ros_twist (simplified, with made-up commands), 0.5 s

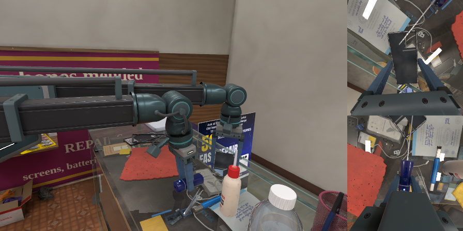R 670 265 18, 14 14 -98, 70 -72 -1, 30. L 778 427 13, 0 0 -100, -100 3 0, 72. Camera 735 -211 378, -21 93 -31, 97 23 3

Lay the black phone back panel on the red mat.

right_twist: {linear: {x: 0.000, y: 0.000, z: 0.052}, angular: {x: 0.00, y: 0.00, z: 0.00}}
right_gripper: {position: 0.023}
left_twist: {linear: {x: -0.001, y: -0.001, z: 0.051}, angular: {x: 0.00, y: 0.00, z: 0.00}}
left_gripper: {position: 0.067}
